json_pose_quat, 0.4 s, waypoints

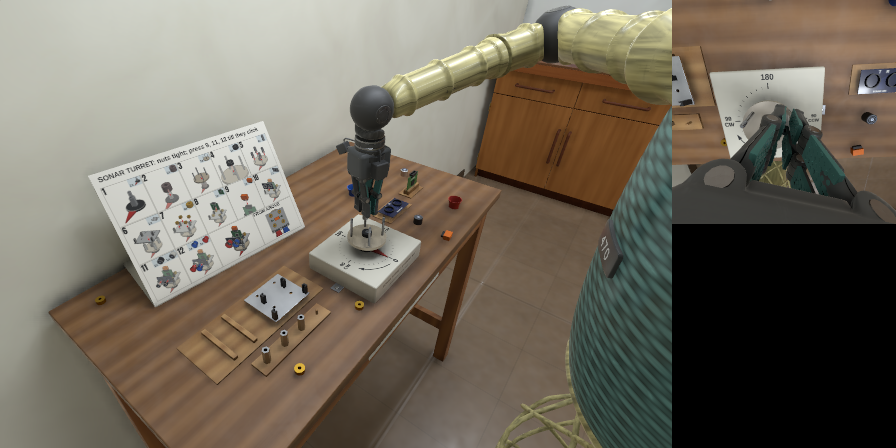R 551 -371 144, 0 0 -100, -58 -81 0, 8. Base. Camera 334 357 648, 30 -75 -59, -93 -37 0
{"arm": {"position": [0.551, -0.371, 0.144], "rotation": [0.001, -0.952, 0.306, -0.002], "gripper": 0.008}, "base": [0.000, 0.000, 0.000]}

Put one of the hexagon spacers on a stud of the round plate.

{"arm": {"position": [0.551, -0.372, 0.134], "gripper": 0.000}}
